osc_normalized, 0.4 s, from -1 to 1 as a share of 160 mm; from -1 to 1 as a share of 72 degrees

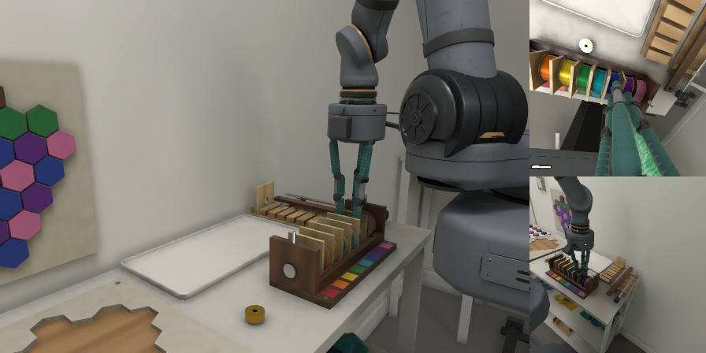R 344 -12 83, 0 0 -100, 87 -50 1, 24. Base. Camera 53 609 308, 61 -76 -23, -78 -63 0

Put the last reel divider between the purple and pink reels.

[0.024, -0.006, 0.294, -0.001, -0.001, -0.069, 0.62, 0.000, 0.000, 0.000]
